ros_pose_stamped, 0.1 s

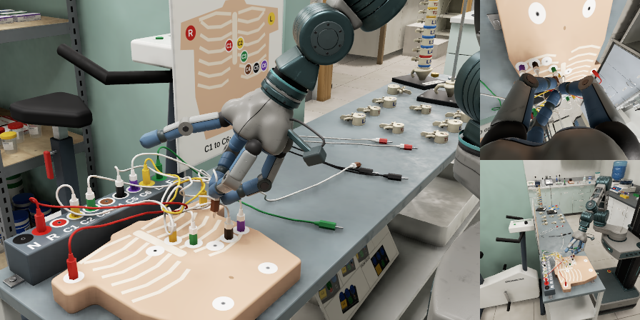R 484 152 137, 42 33 -84, 64 56 53, 121, tips 0 -21 158, 10 0 153, 0 119 142, -10 0 154. Base. Camera 35 651 459, 58 -72 -39, -78 -63 0
pose: {position: {x: 0.4837, y: 0.1520, z: 0.1369}, orientation: {x: 0.400, y: 0.873, z: 0.247, w: 0.128}}
gripper: {position: 0.1210}
thumb: {thumb_x: 0.0000, thumb_y: -0.0213, thumb_z: 0.1580}
index: {index_x: 0.0098, index_y: 0.0000, index_z: 0.1532}
middle: {middle_x: 0.0000, middle_y: 0.1187, middle_z: 0.1422}
ring: {ring_x: -0.0103, ring_y: 0.0000, ring_z: 0.1536}
base: {forward: 0.0000, left: 0.0000, turn_left: 0.000}

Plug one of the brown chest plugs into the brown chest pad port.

pose: {position: {x: 0.4837, y: 0.1525, z: 0.1101}, orientation: {x: 0.400, y: 0.873, z: 0.249, w: 0.129}}
thumb: {thumb_x: 0.0000, thumb_y: -0.0211, thumb_z: 0.1580}
index: {index_x: -0.0002, index_y: 0.0000, index_z: 0.1477}
ring: {ring_x: -0.0001, ring_y: 0.0000, ring_z: 0.1480}
